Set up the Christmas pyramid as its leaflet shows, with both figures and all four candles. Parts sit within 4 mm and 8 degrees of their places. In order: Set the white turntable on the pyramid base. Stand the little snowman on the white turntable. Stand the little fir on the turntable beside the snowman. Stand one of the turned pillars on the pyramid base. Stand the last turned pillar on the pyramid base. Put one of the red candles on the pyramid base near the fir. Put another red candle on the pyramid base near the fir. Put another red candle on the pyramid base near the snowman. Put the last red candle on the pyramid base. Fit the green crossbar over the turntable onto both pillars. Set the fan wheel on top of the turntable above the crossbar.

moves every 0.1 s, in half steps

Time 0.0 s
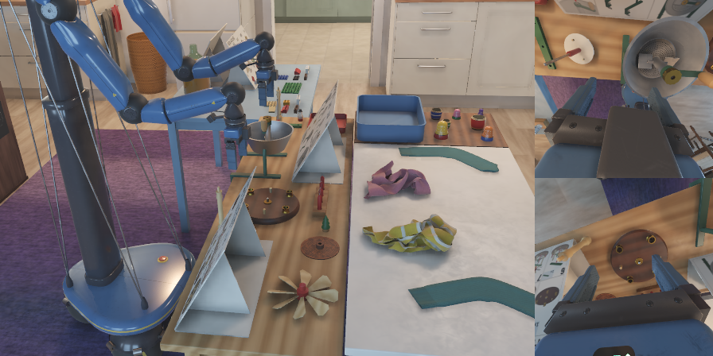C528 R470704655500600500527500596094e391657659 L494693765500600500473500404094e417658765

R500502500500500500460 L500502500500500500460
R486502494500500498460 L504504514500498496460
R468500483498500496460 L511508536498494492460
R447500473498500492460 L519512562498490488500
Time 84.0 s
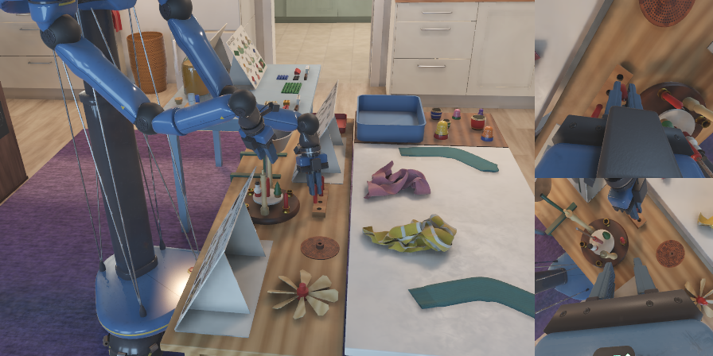C528 R496687626527590534578500437035e408656635 L532732650508596472403501475013e461672711

L442478558500534500500
L440486559500534500500
L441488556501534502500
L447494551501530502500
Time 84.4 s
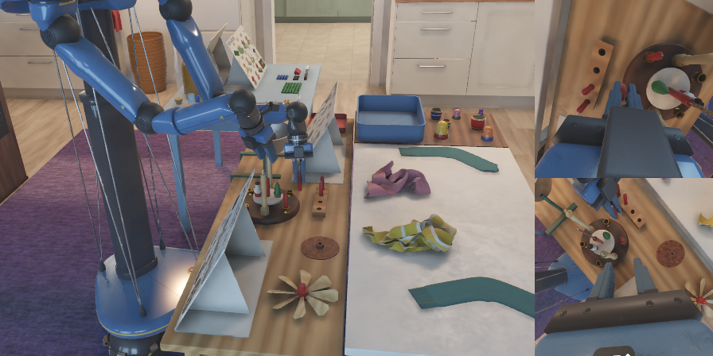C528 R496687626527590534578500437035e408656635 L519727663501596471400501501013e450679721

L458502541501524502500
L470510529500518500500
L482514518500512500500
L493512508
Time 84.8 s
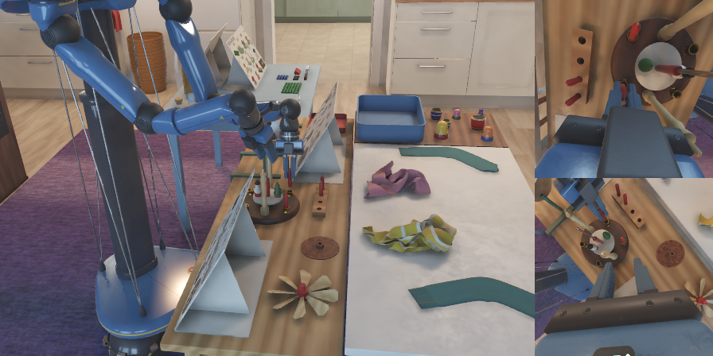C528 R496687626527590534578500437035e408656635 L512728669497596471401501515013e444682725

L498506501501502502500
hold
L500502500
hold
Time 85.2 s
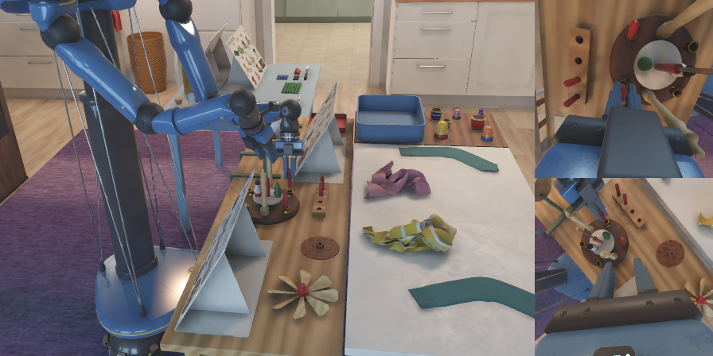C528 R496687626527590534578500437035e408656635 L512729670496596471401500516013e445682725

L500508500
L500512500
L500514500498500501500
L499514503
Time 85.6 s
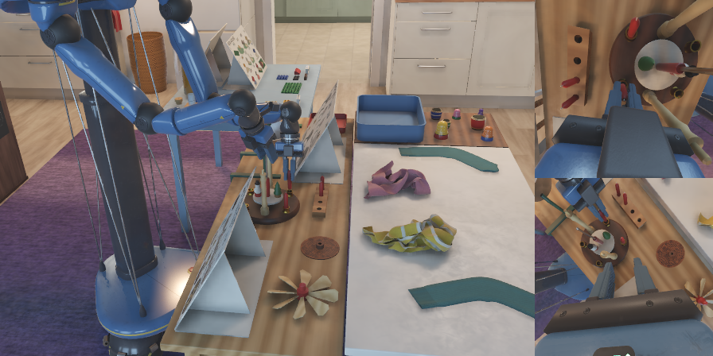C528 R496687626527590534578500437035e408656635 L512731670495595471401500516013e445682725

L499512503
L498512501
L500514500
L500514500
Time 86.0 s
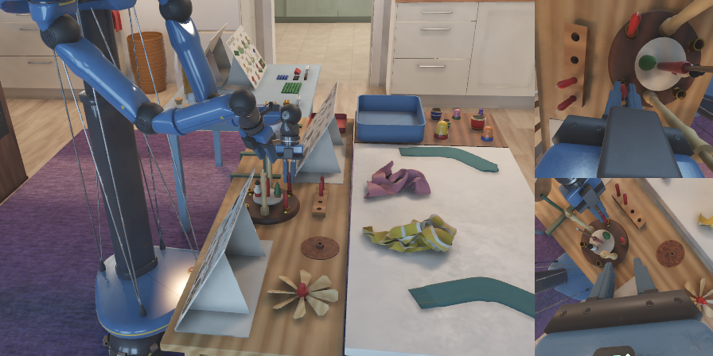C528 R496687626527590534578500437035e408656635 L512733670495595470401500516013e444682725

L500512500
L500512500
L500514500
L500514500
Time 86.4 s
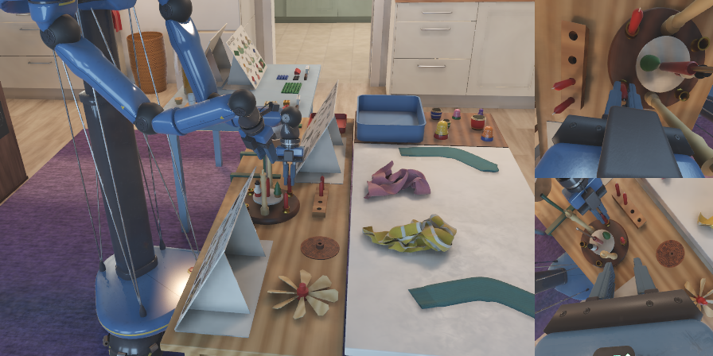C528 R496687626527590534578500437035e408656635 L512736670495595470401500516013e444682725

L500512500
L500510500
L500506500
hold
hold
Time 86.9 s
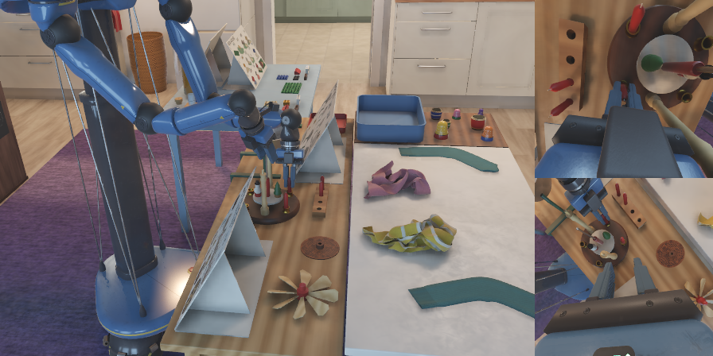C528 R496687626527590534578500437035e408656635 L512737670495595470401500516013e444682725

L500502500500500500521
hold
hold
hold
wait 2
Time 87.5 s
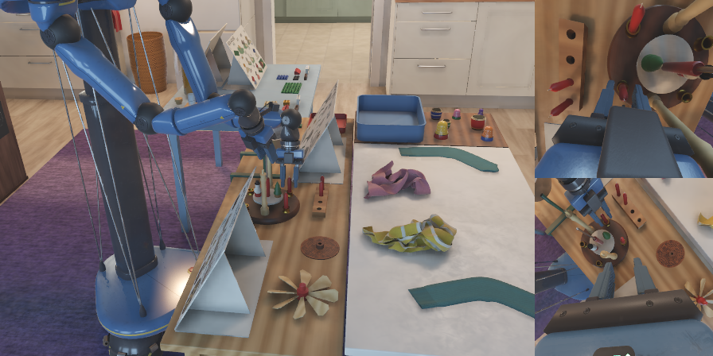C528 R496687626527590534578500437035e408656635 L512737670495595470401500516034e444682725

hold
hold
L500488500
L500464500
L506444499500496500500
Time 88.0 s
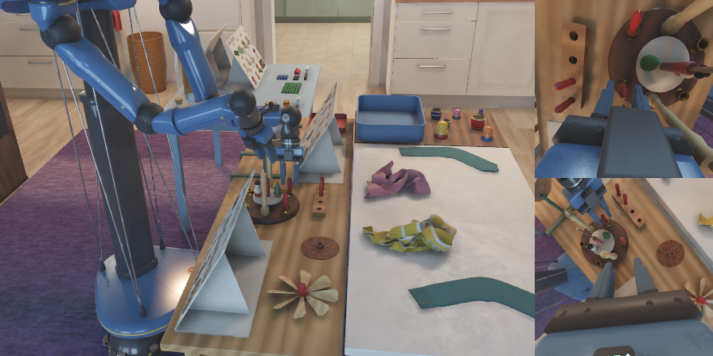C528 R496687626527590534578500437035e408656635 L512733670495595470401500516034e444682725

L517436498503488501500
L535450498507478501500
L556480496510470502500
L569506495510466502500
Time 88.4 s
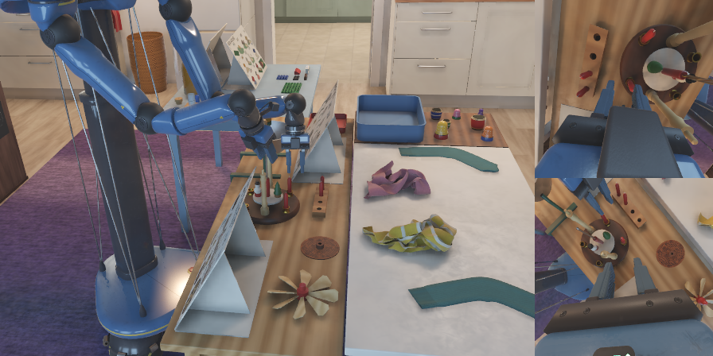C528 R496687626527590534578500437035e408656635 L520723669499597474400499500034e451679722

L572514496512464501500
L568514497511466499500
L561512496509468500500
L550510497509472500500
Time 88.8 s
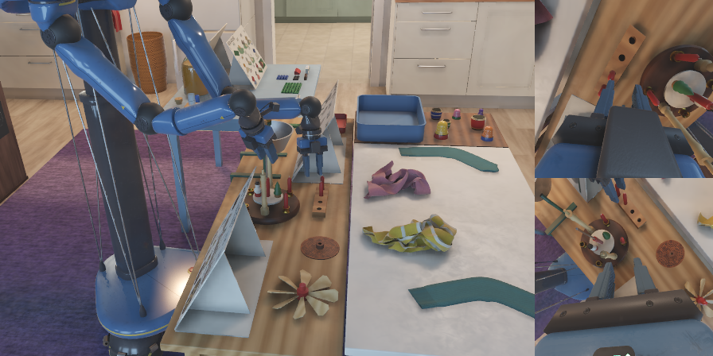C528 R496687626527590534578500437035e408656635 L534726669504598482403499474034e462673717

L538508499506480499500
L522506500504488498500
L509502500
L502500499
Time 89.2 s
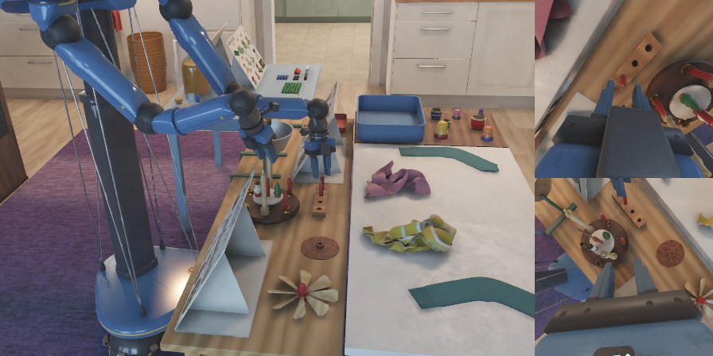C528 R496687626527590534578500437035e408656635 L540727669506599486407500464034e466670714

hold
hold
L500522500
L500544500
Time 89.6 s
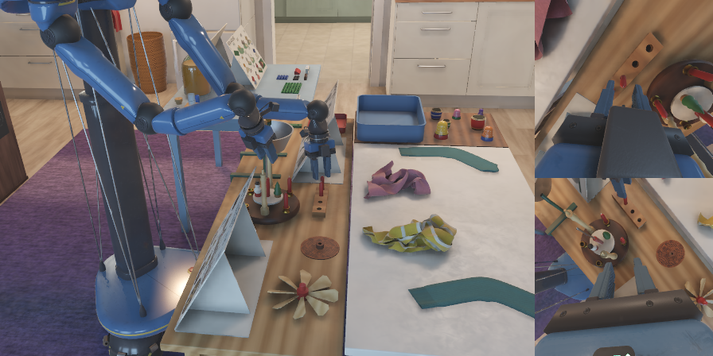C528 R496687626527590534578500437035e408656635 L540730669506599486406500465034e466670714

L500558500
L500560500
L500548500500498500500
L500530500
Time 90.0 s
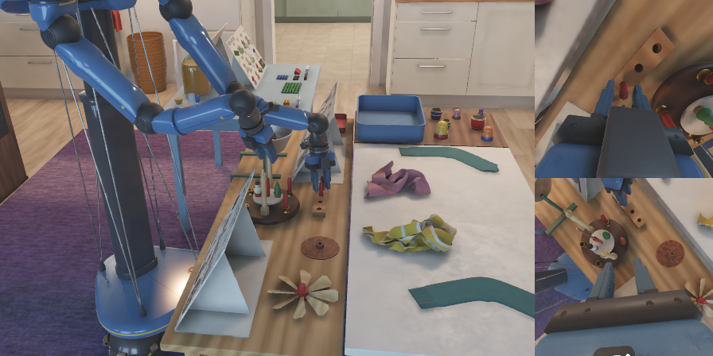C528 R496687626527590534578500437035e408656635 L540741668505599486407500464034e467669713

L500516500
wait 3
L500502500500500500474
hold
hold
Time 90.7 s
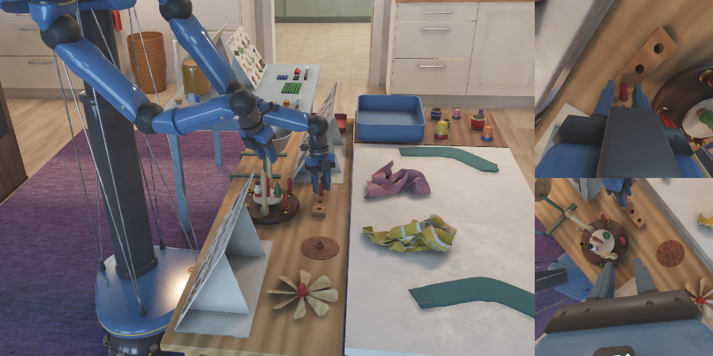C528 R496687626527590534578500437035e408656635 L540742668506599486407500464034e468668713

hold
hold
hold
L500498500
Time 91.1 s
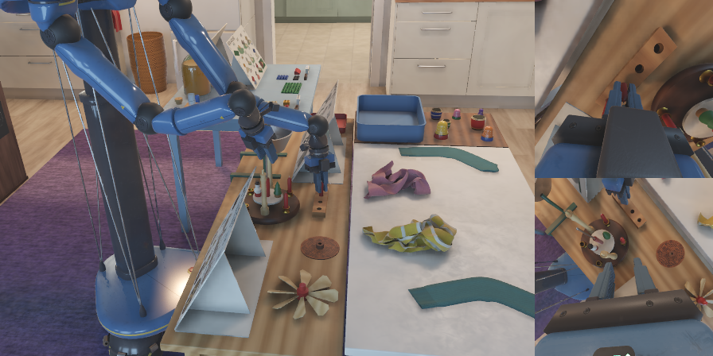C528 R496687626527590534578500437035e408656635 L540742668506599486407500464013e468668713

L500480500
L496460497
L482436487
L464422473500498500500
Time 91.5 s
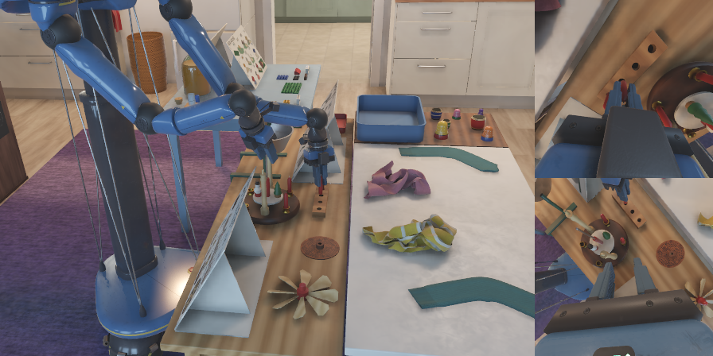C528 R496687626527590534578500437035e408656635 L538733667506599486407500464013e465670714

L446426460
L430440450500502500500
L420452448499506498500
L417456450499508498500
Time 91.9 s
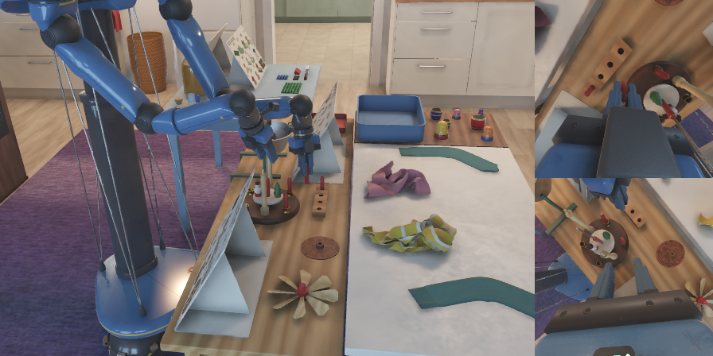C528 R496687626527590534578500437035e408656635 L524718657507599486406502465013e456674712

L414452462499510498500
L414444476498512496500
L413440487499514494500
L411442493498512492500
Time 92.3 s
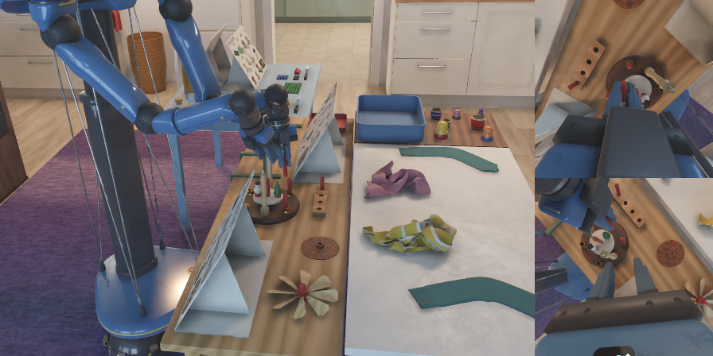C528 R496687626527590534578500437035e408656635 L506706651510598484404505473013e446678713

L407460493
L403486493499498498500
L409524492499486503500
L420558491499474507500
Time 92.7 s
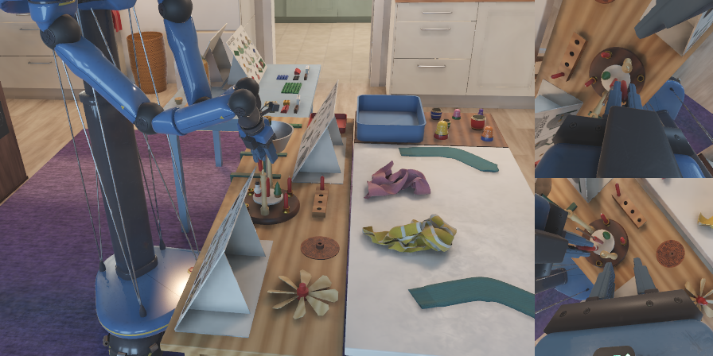C528 R496687626527590534578500437035e408656635 L486702650513598483405507471013e436682717

L438578493500468509500
L457584495500466509500
L472582498500470509500
L482574500502476508500
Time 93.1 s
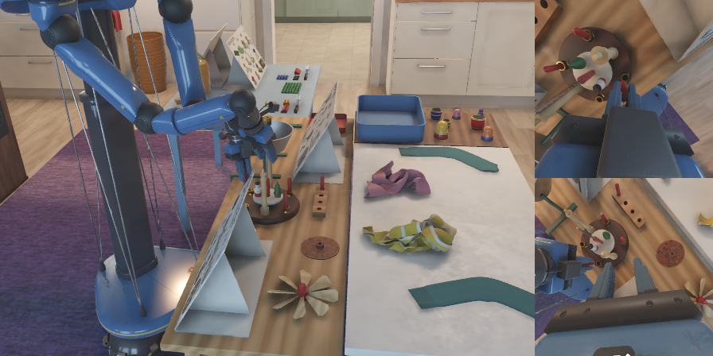C528 R496687626527590534578500437035e408656635 L475720648510599486414501448013e429684722

L492558502500484504500
L496542500500492500500
L498524501500496500500
hold
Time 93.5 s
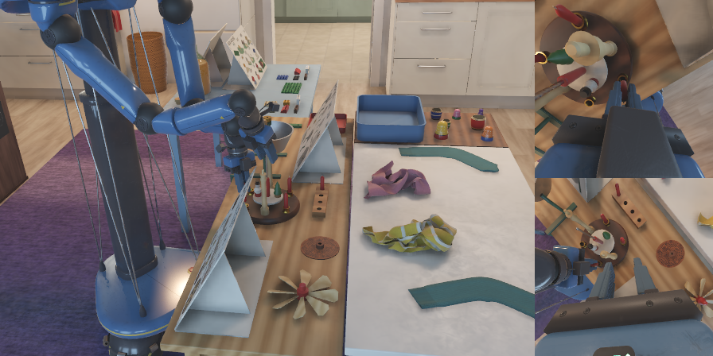C528 R496687626527590534578500437035e408656635 L474729649509599488419500441013e428685723

hold
hold
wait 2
L500506500
L500512500
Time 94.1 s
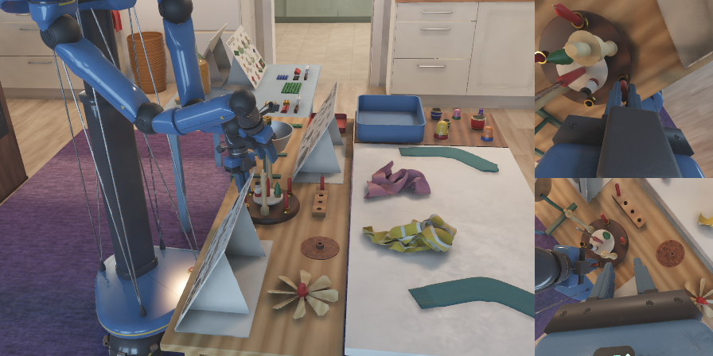C528 R496687626527590534578500437035e408656635 L474730649509599488419500441013e428685724

L500514500
L500512500
L500512500
L500514500
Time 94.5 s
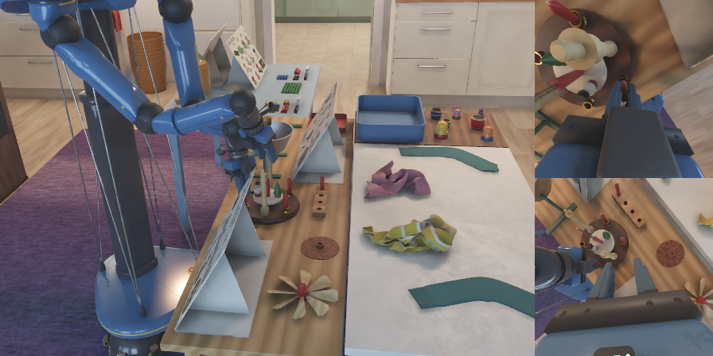C528 R496687626527590534578500437035e408656635 L474732649509599488419500441013e428685724

L500514500
L500514500
L500514500
L500512500
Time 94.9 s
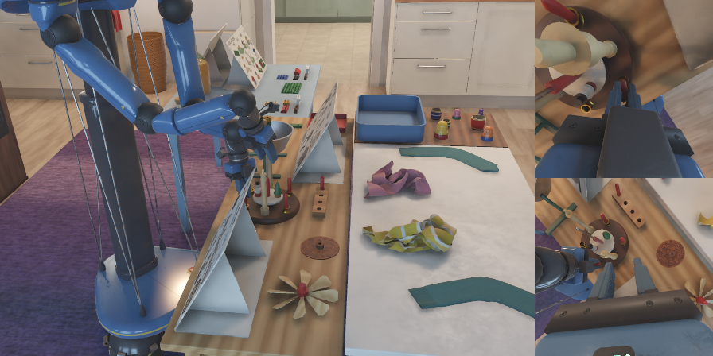C528 R496687626527590534578500437035e408656635 L474735649509599488419500441013e428685724

L498512501
L498514501
L500514500
L500512500
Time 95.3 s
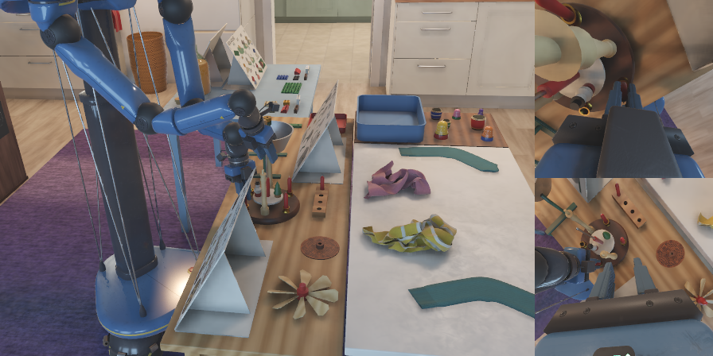C528 R496687626527590534578500437035e408656635 L474737649509599488419500441013e428685724

hold
L500502500
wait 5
L500502500500500500521
hold
hold
hold
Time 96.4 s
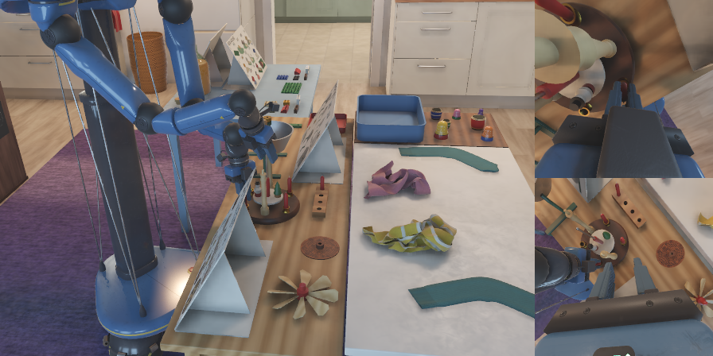C528 R496687626527590534578500437035e408656635 L474737649509599488419500441017e428685724

hold
hold
hold
L500484500
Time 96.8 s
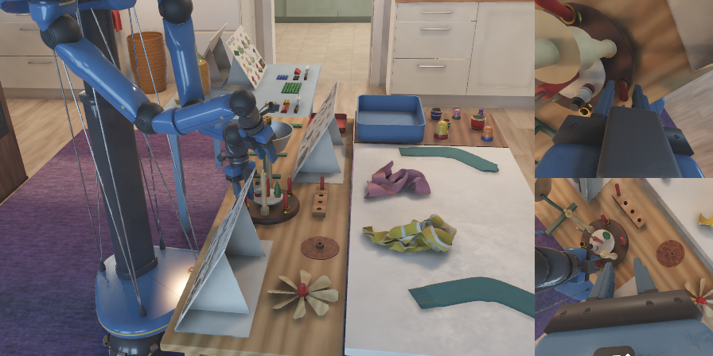C528 R496687626527590534578500437035e408656635 L474737649509599488419500441034e428685724

L500460500
L506434499499498498500
L516414501498494496500
L531406500496492496500
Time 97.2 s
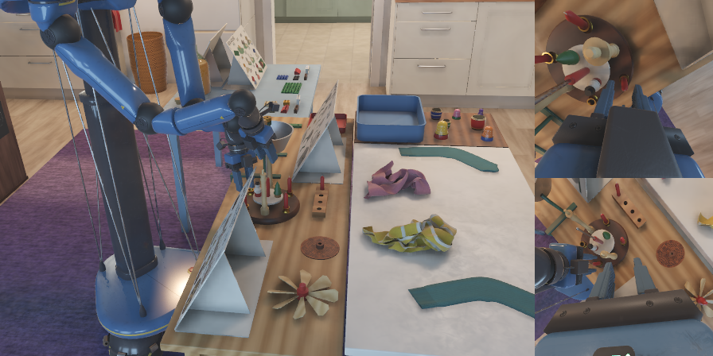C528 R496687626527590534578500437035e408656635 L476723649511599487420501440034e429685723

L546408497494492492500
L556412496493490490500
L562416498492490493500
L574434505495486494500
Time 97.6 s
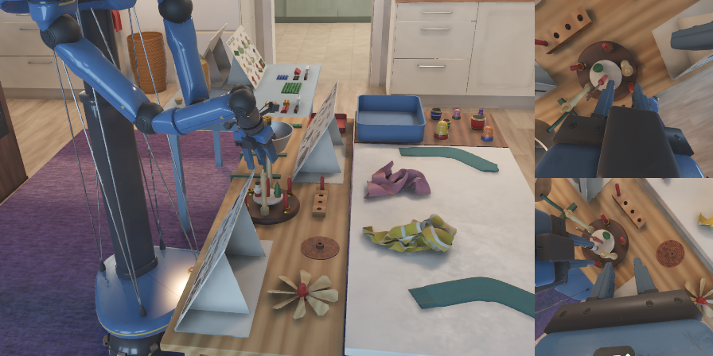C528 R496687626527590534578500437035e408656635 L487703648517597482425501434034e435682717

L587458517497482495500
L590490533498478496500
L590516547499474498500
L585536554502470499500
